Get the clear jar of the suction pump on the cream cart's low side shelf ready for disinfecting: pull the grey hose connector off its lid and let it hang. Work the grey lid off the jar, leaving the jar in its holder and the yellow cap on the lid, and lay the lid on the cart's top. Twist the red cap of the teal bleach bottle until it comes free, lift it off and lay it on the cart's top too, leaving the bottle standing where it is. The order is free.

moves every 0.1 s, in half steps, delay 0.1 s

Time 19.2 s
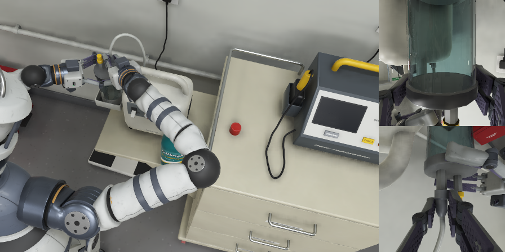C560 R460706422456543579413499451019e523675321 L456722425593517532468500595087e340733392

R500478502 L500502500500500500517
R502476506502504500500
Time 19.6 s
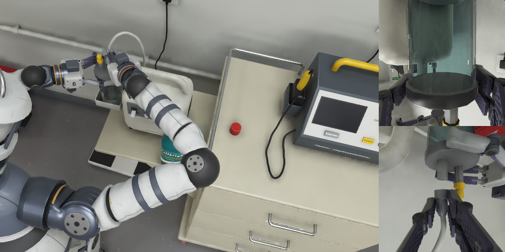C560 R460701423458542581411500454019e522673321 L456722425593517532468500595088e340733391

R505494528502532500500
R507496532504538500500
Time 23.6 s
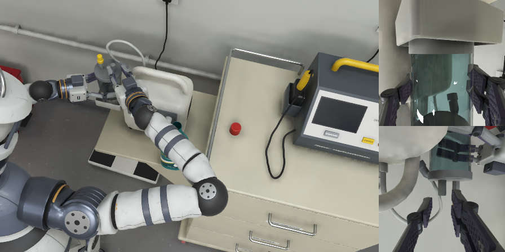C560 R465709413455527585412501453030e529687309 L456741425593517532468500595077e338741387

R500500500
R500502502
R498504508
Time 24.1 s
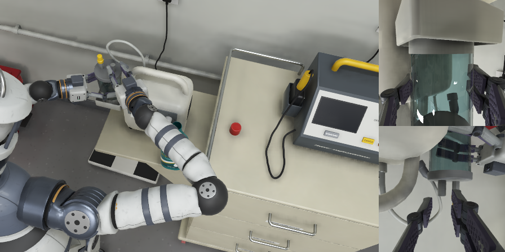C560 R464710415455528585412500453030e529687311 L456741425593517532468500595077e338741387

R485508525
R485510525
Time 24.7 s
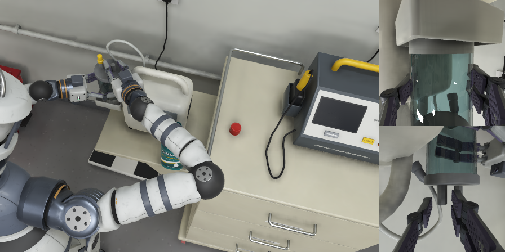C560 R460712421455528585412499453029e527687320 L456741425593517532468500595077e338742387

hold
hold
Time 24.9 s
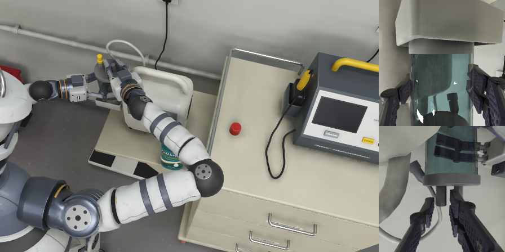C560 R460712422455528585412499453014e527687320 L456741425593517532468500595077e338742387

hold
hold
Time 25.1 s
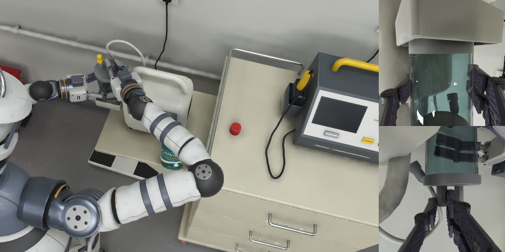C560 R460712422455528585412499453014e527687320 L456741425593517532468500595077e338742387

R500498500500504498500
R500494498500506498500
R500490498502508498500
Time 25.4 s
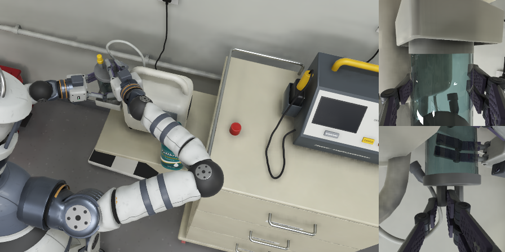C560 R460712422456528585411499454014e527687320 L456741425594517531468500595077e338741387

R500486498502510500500
R500486498502510500500
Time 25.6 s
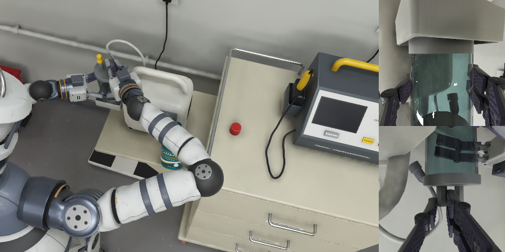C560 R460711421459529587409499458014e527687320 L456741425594517531469500595077e338741387

R500488498502508500500
R500496500
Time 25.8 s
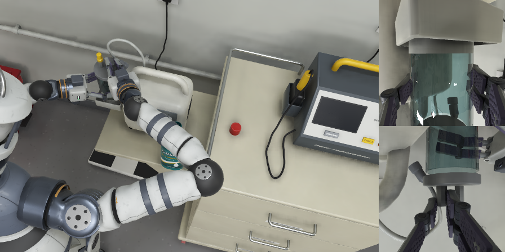C560 R460710421462528588408500461014e527687320 L456741425593518532468500595077e338741387

R500500500500502500500
R500500500
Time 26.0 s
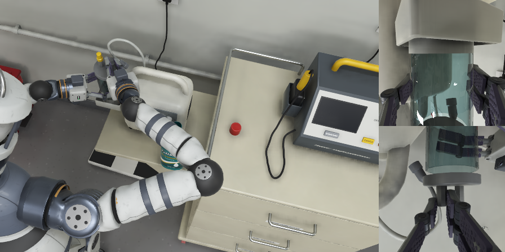C560 R460709421463528588408500461014e527687321 L456741425593518532468500595077e338741387

hold
hold
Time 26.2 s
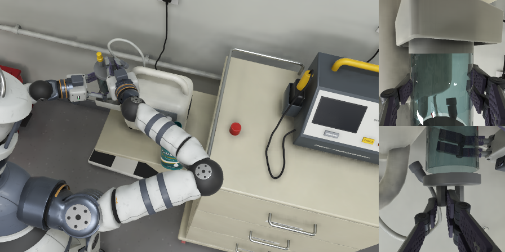C560 R460710421463528589408500462014e527687321 L456741425593518532468500595077e338741387

R498500492
R495498482 L500500500500500500513
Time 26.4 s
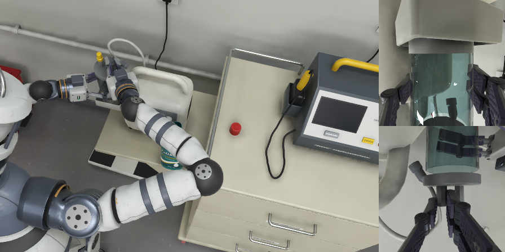C560 R460710421463528589408500461014e527687320 L456741425593518532468500595077e338741387

R495494468
R498492454 L500500500500500500529
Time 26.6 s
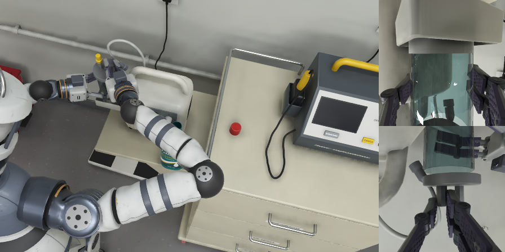C560 R459709416463528589408500462014e528688318 L456741425593518531468500595077e338741387

R513488443
R531482435502500500500
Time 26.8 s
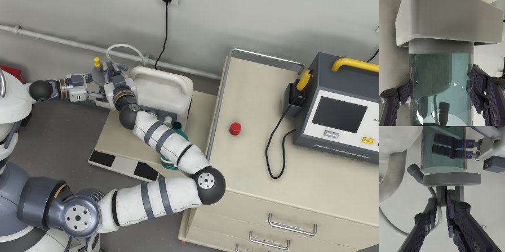C560 R460708411463528589408500462014e529689312 L456741425593518531468500595084e338741387

R551476432502502502500
R565472431502502502500
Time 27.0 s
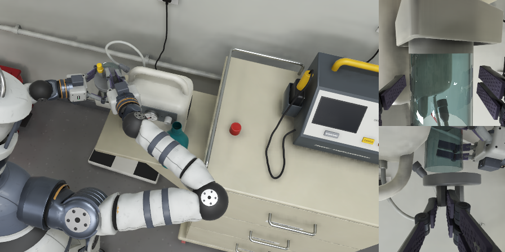C560 R467705402464526590407500463014e530694302 L456741425593518531468500595106e338741387

R573470429502500502500
R573470429504500502500
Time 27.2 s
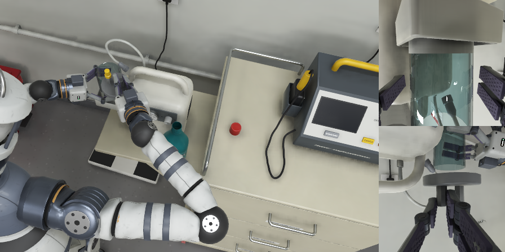C560 R473702396464526590407500463014e530703290 L456741425593518531468500595106e338741387

R575474433504502502500
R579478440502504500500 L498500500
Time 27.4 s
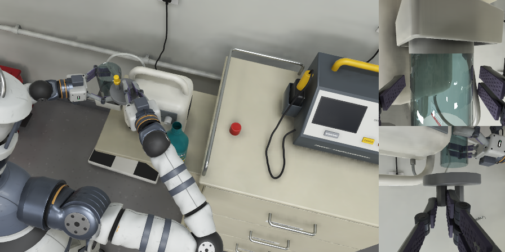C560 R483699387465524591407500464014e527713281 L456741425593518531468500595106e338741387

R587486444502504502500 L490498498
R594492450502506502500e466548450 L478496493
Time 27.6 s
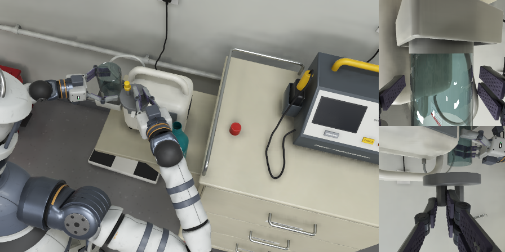C560 R490698383466523591406500465014e523720275 L455741425593518531468500595106e338741387

R600498455500508502500e470534457 L461492486
R602502459500512502500 L445490481
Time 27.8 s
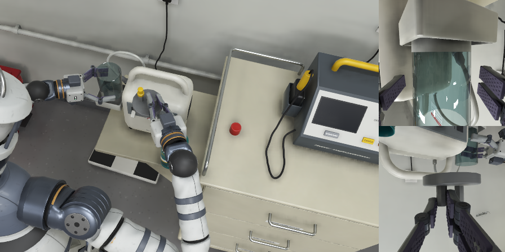C560 R502698377469523592405499468014e520724270 L449740423593518532468500595106e334741386

R602504461500512502500 L433488477
R604504461500512502500 L429486475
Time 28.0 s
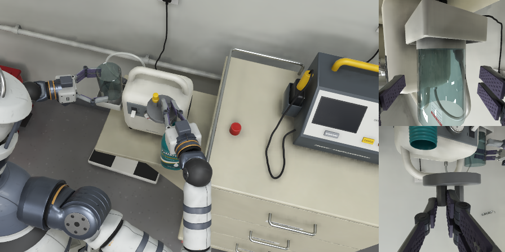C560 R510698374472522593404499471014e517727268 L444739422593518532468500595106e327741384

R604504459500512502500 L433488477
R604504461500512500500 L443490481
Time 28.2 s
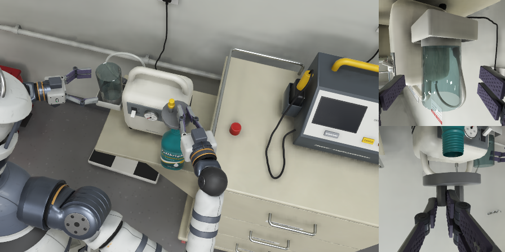C560 R521698369475522594403498475014e516729267 L437738419593518532467500595106e319739381

R606504459500512500500e496494490 L459492486
R604504461500512502500e500486490 L474494489
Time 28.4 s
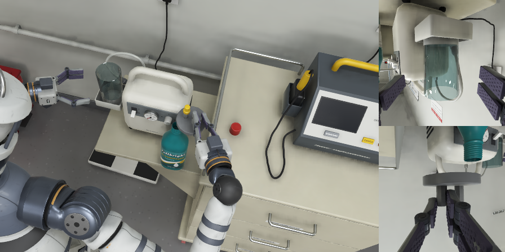C560 R532699365478521595402498478014e516729266 L432737417593518532468500595106e314737379

R602510461498512502500e504488498 L488496493
R598518462498512502500 L496500498e498506494
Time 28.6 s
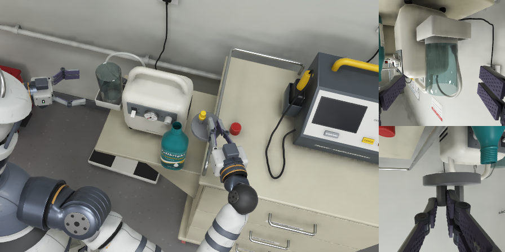C560 R542700361481522596402497482014e516727266 L430737417593518532468500595106e313737379

R588534466498512500500 Le502506496
R579556472494512500500
